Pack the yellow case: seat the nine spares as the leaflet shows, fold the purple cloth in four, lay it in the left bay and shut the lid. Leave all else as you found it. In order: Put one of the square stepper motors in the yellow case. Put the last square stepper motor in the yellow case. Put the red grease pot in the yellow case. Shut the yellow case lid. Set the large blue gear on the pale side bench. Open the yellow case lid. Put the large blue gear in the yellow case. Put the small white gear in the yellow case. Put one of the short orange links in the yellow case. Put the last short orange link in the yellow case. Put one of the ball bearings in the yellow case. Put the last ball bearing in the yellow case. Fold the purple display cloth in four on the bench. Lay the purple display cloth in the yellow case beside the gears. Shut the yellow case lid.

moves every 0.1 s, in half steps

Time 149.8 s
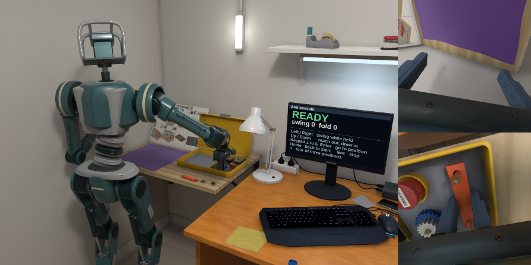C518 R526699693500600500445500417021e512623622 L374665756528581551436555447110e333662671

R500502500500500500508
hold
R500500500
R500486500
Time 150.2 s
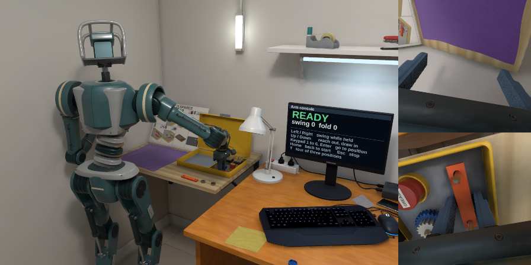C518 R526699693500600500445500417029e512623622 L374666756528582551436555447110e333662671

R500460500
R495440496
R481428493e513466483
R455440483499502502500e511464476
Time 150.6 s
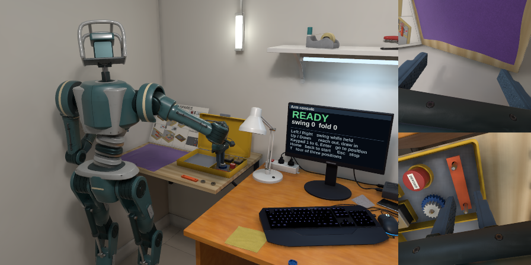C518 R523686692500600501445501417029e515617619 L374665756528581551436555447110e333662671

R419470471498504501500
R394494462498504499500
R389504458500504500500
R389506458499504502500
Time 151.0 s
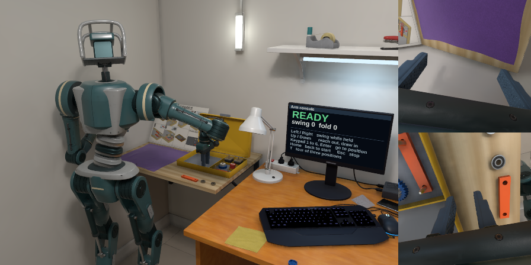C518 R501684683501600500442501418029e516612612 L374666756528582551436555447110e333662671

R389506460499504502500
R402504464499504502500
R425504472499504502500
R453502482
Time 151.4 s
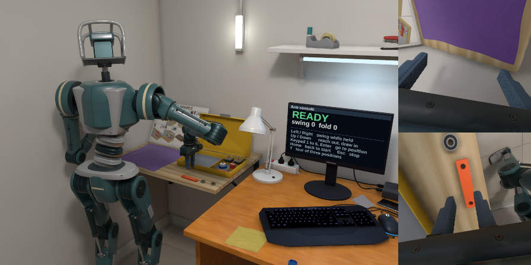C518 R481685676500600500440500420029e513615610 L374666756528581551436555447110e333662671

R479502494
R496500499500500500500
hold
hold
R504524501500500500507
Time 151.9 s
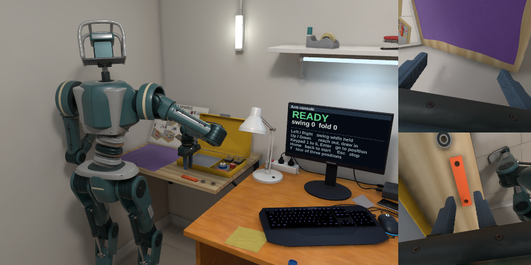C518 R480685676500600500440500420029e513617610 L374665756528581551436555447110e333662671

R508548502500502500500
R506558502e479536494
R503556503
R502546501
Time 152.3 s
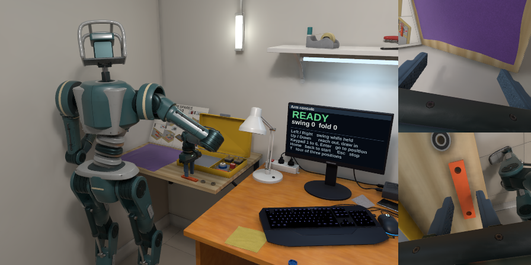C518 R481696676500600500439500421036e509623609 L374666756528582551436555447110e333662671

R502532501
R500516500
hold
hold
